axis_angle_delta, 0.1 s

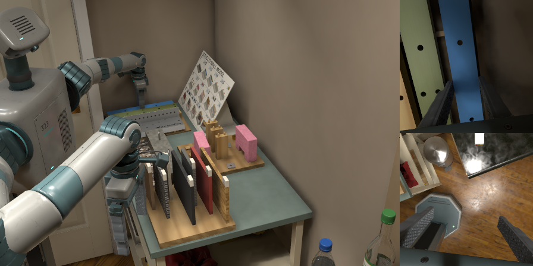R 439 -281 380, 0 0 -100, 0 -100 0, 128. L 40 979 29, -4 7 -100, -49 87 8, 49. Base. Camera 785 -1100 1146, -18 84 -51, 98 19 -4

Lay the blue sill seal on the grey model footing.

right position: 0.0 0.0 0.0
left position: 0.0 0.0 1.7; rotation: -0.69 0.72 -0.01 0.1; gripper: 4.2
base: 0.0 0.0 0.0
